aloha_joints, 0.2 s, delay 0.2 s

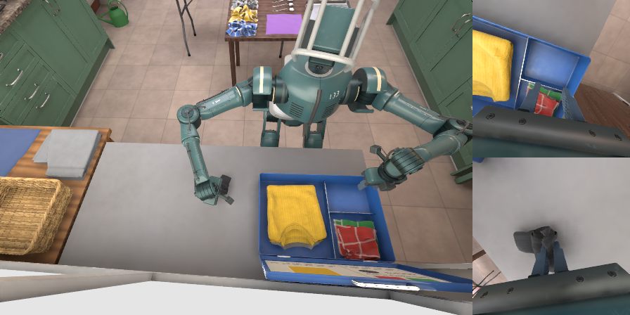R joints 91 63 -101 86 102 -96 -56, 424 -388 806, -31 6 -95, 93 -20 -32, 10. L joints 98 45 -78 105 -79 105 -112, 432 186 965, 0 -1 -100, -10 100 -1, 41. Torso joints 278. Base. Camera 723 -242 1725, -46 -7 -89, -7 100 -5
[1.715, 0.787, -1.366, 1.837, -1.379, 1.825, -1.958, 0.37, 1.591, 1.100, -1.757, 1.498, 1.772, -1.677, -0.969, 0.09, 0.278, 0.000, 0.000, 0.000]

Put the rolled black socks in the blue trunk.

[1.715, 0.787, -1.366, 1.838, -1.379, 1.826, -1.957, 0.37, 1.592, 1.107, -1.755, 1.513, 1.770, -1.678, -0.960, 0.05, 0.278, 0.000, 0.000, 0.000]
